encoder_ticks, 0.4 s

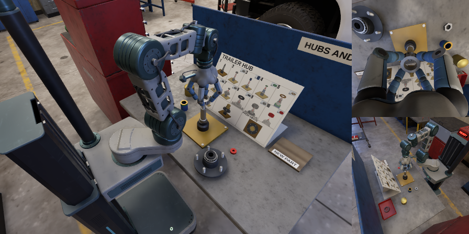R joints 34 -48 -18 127 0 71 -23, 427 -37 205, 0 0 -100, 80 60 0, 48, tips 0 -34 156, 34 0 157, 0 33 157, -33 0 157. Torso joints 554. Base. Camera -17 -520 742, 37 61 -70, 81 -58 -8
2436,1503,1843,3493,2051,2853,1783,48,0,-34,156,34,0,157,0,33,157,-33,0,157,554,0,0,2048

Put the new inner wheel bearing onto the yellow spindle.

2437,1504,1878,3568,2050,2745,1782,33,0,-21,151,12,0,148,0,12,148,-12,0,148,554,0,0,2048
